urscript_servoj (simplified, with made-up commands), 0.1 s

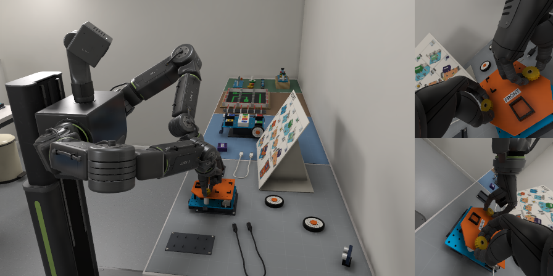R joints 106 42 -113 112 110 -41 -23, 450 -54 76, 0 -2 -100, 14 99 -3, 21, tips 12 24 104, 20 57 105, 6 57 105, -9 34 54, -18 33 49. L joints 126 20 -129 127 63 -62 118, 448 52 77, 0 -1 -100, -100 -7 0, 21, tips 13 -24 104, 20 -57 105, 6 -57 105, -8 -34 54, -18 -33 49. Torso joints 613. Base. Camera 606 -979 645, -15 91 -38, 99 16 -1
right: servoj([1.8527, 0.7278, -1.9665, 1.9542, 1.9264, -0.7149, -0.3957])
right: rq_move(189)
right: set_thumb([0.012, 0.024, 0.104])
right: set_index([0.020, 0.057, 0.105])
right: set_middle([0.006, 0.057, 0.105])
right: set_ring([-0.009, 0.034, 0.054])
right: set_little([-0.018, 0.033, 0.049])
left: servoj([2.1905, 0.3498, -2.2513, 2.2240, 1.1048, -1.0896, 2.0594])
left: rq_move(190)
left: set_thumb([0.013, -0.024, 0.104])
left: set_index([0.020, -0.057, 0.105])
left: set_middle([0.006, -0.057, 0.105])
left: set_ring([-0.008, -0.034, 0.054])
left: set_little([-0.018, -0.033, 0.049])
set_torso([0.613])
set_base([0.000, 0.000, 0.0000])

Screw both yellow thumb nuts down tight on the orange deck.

right: servoj([1.9697, 0.7218, -2.0863, 2.1314, 1.3537, -0.6424, 0.5743])
right: rq_move(239)
right: set_thumb([0.014, 0.033, 0.101])
right: set_index([0.019, 0.050, 0.104])
right: set_middle([0.006, 0.051, 0.104])
right: set_ring([-0.009, 0.034, 0.052])
right: set_little([-0.017, 0.033, 0.048])
left: servoj([2.1480, 0.5465, -2.2569, 2.2417, 0.9860, -0.8103, 1.5378])
left: rq_move(239)
left: set_thumb([0.013, -0.035, 0.101])
left: set_index([0.020, -0.052, 0.104])
left: set_middle([0.005, -0.050, 0.103])
left: set_ring([-0.008, -0.033, 0.053])
left: set_little([-0.017, -0.033, 0.047])
set_base([0.000, 0.000, -0.0003])
